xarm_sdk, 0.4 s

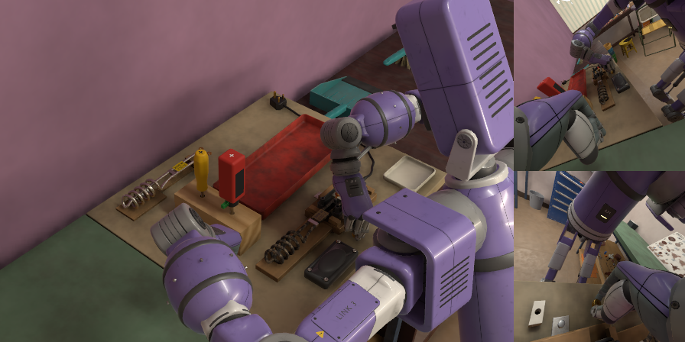R 330 -4 871, -1 0 -100, -92 40 1, 3, tips 15 34 124, 16 59 125, 6 45 63, -10 43 55. L 329 359 982, 0 0 -100, -36 93 0, 0, tips 21 -44 80, 17 -46 124, 6 -44 75, -10 -40 66. Base. Camera -335 856 1926, 58 -50 -64, -64 -77 2
right.set_servo_cartesian([330.3, -3.5, 871.2, 179.5, 0.0, -113.6])
right.set_gripper_position(25)
right.move_thumb(14.7, 33.8, 124.2)
right.move_index(15.7, 58.5, 125.4)
right.move_middle(6.3, 44.9, 63.1)
right.move_ring(-10.2, 43.0, 55.3)
left.set_servo_cartesian([329.3, 359.1, 981.8, 179.8, 0.0, -158.7])
left.set_gripper_position(0)
left.move_thumb(20.9, -43.9, 80.5)
left.move_index(17.4, -46.4, 124.0)
left.move_middle(6.0, -43.7, 74.5)
left.move_ring(-10.1, -40.2, 66.0)
base.move(0.0, 0.0, 0.0)

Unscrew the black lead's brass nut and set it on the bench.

right.set_servo_cartesian([331.4, -3.4, 867.5, 179.5, 0.1, -113.7])
right.set_gripper_position(0)
right.move_thumb(16.5, 42.9, 121.2)
right.move_index(17.2, 49.4, 122.4)
right.move_middle(6.3, 44.4, 63.3)
right.move_ring(-10.2, 43.1, 55.2)
left.set_servo_cartesian([329.4, 359.0, 981.8, 179.9, 0.0, -158.7])
left.move_thumb(21.0, -44.4, 79.8)
left.move_index(16.8, -47.4, 124.7)
left.move_middle(6.1, -43.5, 75.1)
left.move_ring(-10.2, -40.4, 66.5)
